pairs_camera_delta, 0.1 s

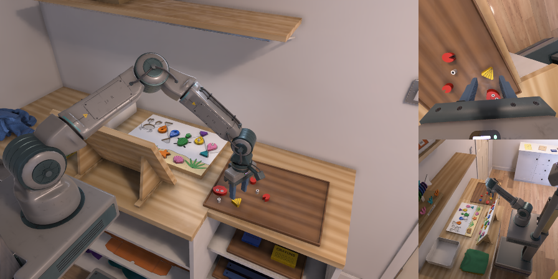R 104 188 1085, -2 81 59, -75 38 -54, 48. Base. Camera 861, 2 -80 -59

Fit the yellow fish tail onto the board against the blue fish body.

position x=+0 y=+3 z=+3 rotation rx=+0.0 ry=+0.2 rz=+0.2 grip=-7 | base forward=+0 left=+0 turn_left=+0.0
